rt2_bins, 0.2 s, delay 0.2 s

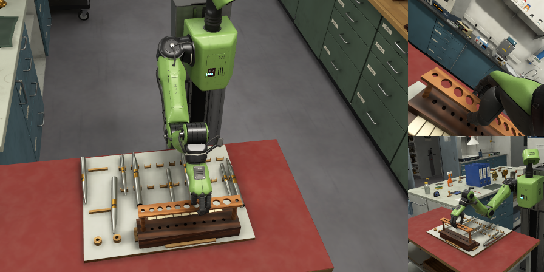R 696 -216 1061, 8 -6 -100, 99 -8 8, 37, tips 15 20 124, 24 72 125, 6 72 125, -10 37 63. Base. Camera 1517 -516 2167, -69 24 -68, 28 96 6

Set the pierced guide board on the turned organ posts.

0 128 128 125 127 128 130 197 128 128 128 128 128 128 128 128 128 128 128 128 128 128 128
